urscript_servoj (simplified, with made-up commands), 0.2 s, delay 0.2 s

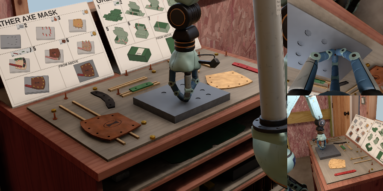R joints -10 23 133 -6 15 -72, 319 62 48, 0 0 -100, 3 100 0, 1, tips 0 -8 146, 7 4 146, -8 4 146. Torso joints 260. Base. Camera -636 973 630, 72 -57 -40, -63 -77 -4
servoj([-0.1777, 0.4033, 2.3277, -0.1054, 0.2645, -1.2594])
rq_move(254)
set_thumb([0.000, -0.008, 0.146])
set_index([0.007, 0.004, 0.146])
set_middle([-0.008, 0.004, 0.146])
set_torso([0.260])
set_base([0.000, 0.000, 0.0000])

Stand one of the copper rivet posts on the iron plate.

rq_move(242)
set_thumb([0.000, -0.012, 0.146])
set_index([0.011, 0.006, 0.146])
set_middle([-0.012, 0.006, 0.146])
